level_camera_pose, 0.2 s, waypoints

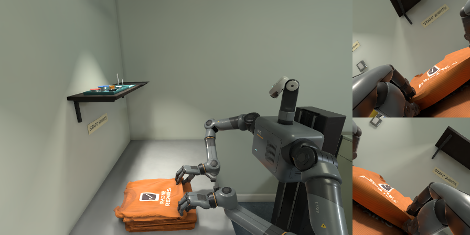R 7 634 791, -64 76 -9, -76 -65 -4, 4, tips 17 35 124, 24 55 126, 6 56 126, -13 51 122. L 17 636 610, -64 77 3, 77 64 4, 3, tips 17 -34 123, 24 -54 125, 6 -53 126, -13 -48 121. Base. Camera 722, -1 29 96, 100 2 0
R502659448436576491424435496004t500500500i500500500m500500500r500500500 L504659403436577503577564504003t500500500i500500500m500500500r500500500 B500500500

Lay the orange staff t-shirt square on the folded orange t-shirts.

R503657448436576491424435496000t504531487i499482492m500489495r500494497 L505658402436577503577564504000t503472488i499518492m500511494r500501500
